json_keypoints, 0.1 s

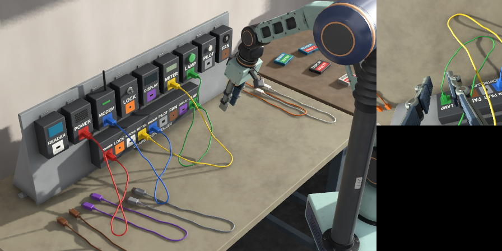R 523 302 165, 26 20 -95, -63 78 0, 32. Base. Camera -1042 616 1209, 81 -9 -58, -12 -99 0
{"arm": {"points": [491.8, 278.1, 278.5, 538.9, 282.4, 165.2, 506.2, 322.5, 165.0]}, "base": [0.0, 0.0, 0.000]}

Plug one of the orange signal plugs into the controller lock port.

{"arm": {"points": [515.7, 231.6, 265.7, 560.6, 233.7, 151.5, 527.8, 273.9, 151.1]}}
